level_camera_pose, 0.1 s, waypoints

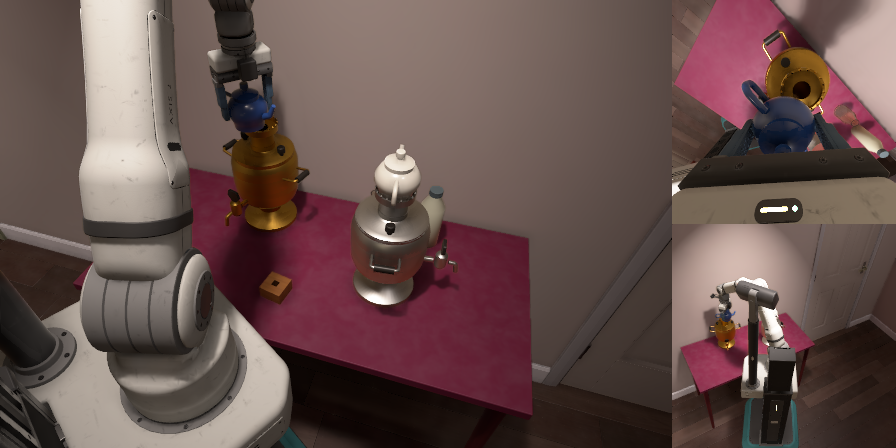R -178 446 816, 1 100 -1, 87 0 50, 83. Base. Camera 785, 1 69 73, 100 -1 0
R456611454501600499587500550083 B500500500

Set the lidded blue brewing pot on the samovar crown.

R459612463501600500587500549073 B499500500
